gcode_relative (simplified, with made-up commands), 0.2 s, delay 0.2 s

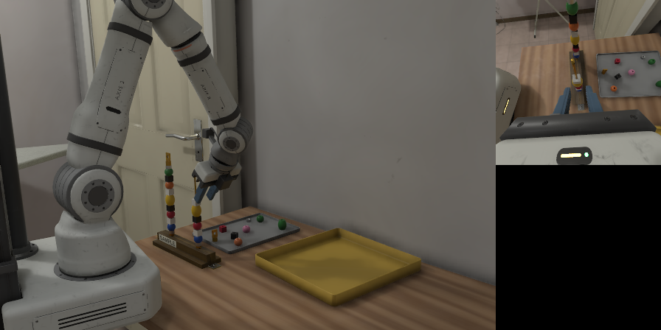R 383 170 186, -13 59 -80, 98 22 0, 29. Base. Camera -159 -1109 614, 45 86 -24, 88 -47 -3

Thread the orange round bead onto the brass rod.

G91 G1 X18.0 Y6.0 Z-18.9 A-0.5 B-0.1 C-2.5 S31.0
